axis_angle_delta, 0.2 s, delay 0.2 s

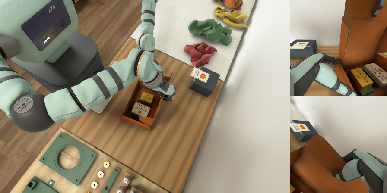R 586 -4 231, 0 -1 -100, 99 13 0, 0, tips 11 33 104, 18 45 105, 3 45 105. L 497 109 75, 10 -74 -66, -99 -16 3, 80, tips 17 8 104, 22 -84 106, 3 -86 105. Base. Camera 608 -256 780, -14 36 -92, 87 48 6

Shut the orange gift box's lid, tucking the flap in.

right position: -0.5 -0.1 -0.9; rotation: 0.08 -1.00 0.01 3.9; gripper: 1.0; thumb: 0.1 -0.6 0.0; index: -0.1 0.7 0.0; middle: 0.0 0.7 0.0
left position: 0.1 -0.6 -1.1; rotation: 0.85 0.37 0.37 0.8; gripper: 6.3; thumb: -0.4 -1.3 0.2; index: -0.4 0.5 0.1; middle: 0.0 0.4 0.0
base: 0.0 0.0 0.0
